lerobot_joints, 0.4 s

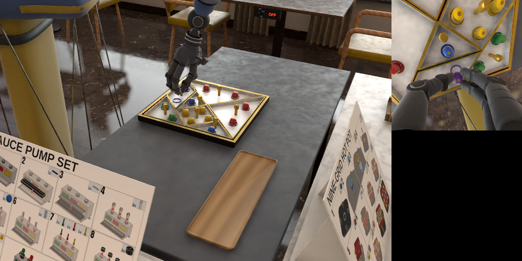R joints 86 31 -119 121 -69 -5 -50, 478 -141 66, -24 -6 -97, -65 -73 21, 11, tips 0 -17 176, 15 16 178, -15 18 178. Torso joints 831. Base. Camera 589 -1496 737, -3 85 -53, 100 5 2
{"j1.pos": 85.6, "j2.pos": 31.4, "j3.pos": -118.8, "j4.pos": 120.7, "j5.pos": -69.2, "j6.pos": -5.1, "j7.pos": -50.1, "grip.pos": 7, "thumb_x.pos": 0.0, "thumb_y.pos": -16.7, "thumb_z.pos": 176.3, "index_x.pos": 15.2, "index_y.pos": 16.0, "index_z.pos": 177.8, "middle_x.pos": -15.2, "middle_y.pos": 18.1, "middle_z.pos": 177.6, "t1.pos": 830.7, "forward.pos": 0.0, "left.pos": 0.0, "turn_left.pos": 0.0}

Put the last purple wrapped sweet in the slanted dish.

{"j1.pos": 85.5, "j2.pos": 31.5, "j3.pos": -118.9, "j4.pos": 120.6, "j5.pos": -69.1, "j6.pos": -5.3, "j7.pos": -50.3, "grip.pos": 0, "thumb_x.pos": 0.0, "thumb_y.pos": -10.2, "thumb_z.pos": 173.9, "index_x.pos": 15.2, "index_y.pos": 10.2, "index_z.pos": 175.8, "middle_x.pos": -15.2, "middle_y.pos": 12.2, "middle_z.pos": 175.6, "t1.pos": 830.6, "forward.pos": 0.0, "left.pos": 0.0, "turn_left.pos": 0.0}
